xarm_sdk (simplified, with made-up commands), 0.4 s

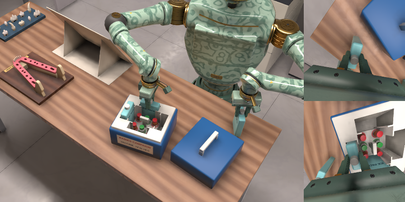R 527 -222 137, 0 0 -100, 100 -4 0, 28. L 434 153 113, -1 0 -100, 28 -96 0, 28. Base. Camera 1401 95 1215, -62 -22 -75, -34 94 0
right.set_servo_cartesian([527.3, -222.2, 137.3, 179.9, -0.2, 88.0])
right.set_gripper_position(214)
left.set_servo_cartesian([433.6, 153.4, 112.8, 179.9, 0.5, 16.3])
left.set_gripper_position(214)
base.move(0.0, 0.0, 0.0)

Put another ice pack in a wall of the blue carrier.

right.set_servo_cartesian([527.4, -222.5, 135.7, 180.4, -0.1, 88.5])
right.set_gripper_position(330)
left.set_servo_cartesian([434.2, 153.4, 121.3, 179.8, 0.5, 16.3])
left.set_gripper_position(137)
